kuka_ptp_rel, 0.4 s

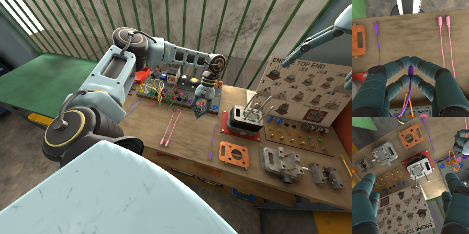R joints 126 -12 -127 24 -37 107 121, 548 -25 1226, 0 0 -100, 0 100 0, 112, tips 19 -66 131, 19 66 131, -19 66 131, -19 -66 131. L joints 101 42 -115 84 -57 89 144, 445 211 944, -43 -15 -89, -33 94 0, 0, tips 19 6 130, 19 -6 130, -19 -8 131, -19 9 131. Torso joints 707. Base. Head 43 54. Camera 109 51 1398, 43 40 -81, 68 -74 0

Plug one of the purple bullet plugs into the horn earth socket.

R: PTP_REL {A1 -0.04, A2 -0.07, A3 -0.21, A4 -0.17, A5 0.17, A6 0.03, A7 -0.11}
L: PTP_REL {A1 6.08, A2 12.07, A3 -2.81, A4 11.97, A5 -21.98, A6 -12.98, A7 -4.05}
L: GRIP(0.3)
